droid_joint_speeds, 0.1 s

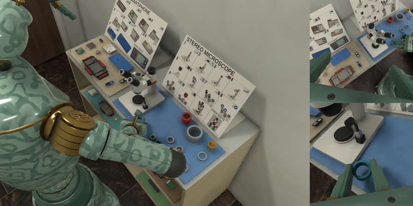R joints 53 51 -108 115 -14 -58 -65, 408 -153 54, 74 35 -57, 43 -90 0, 32. L joints 93 54 -50 118 130 -106 -143, 453 175 496, 40 -46 -79, -85 -50 -14, 110. Torso joints 368. Base. Camera -123 -657 1139, 48 37 -80, 61 -79 0

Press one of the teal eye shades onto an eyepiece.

[0.18, 0.02, -0.20, 0.37, 0.04, -0.58, 0.07, 0.80, -0.01, 0.00, 0.00, 0.00, -0.01, 0.01, -0.01, 0.00, 0.002, 0.000, 0.000, 0.00]
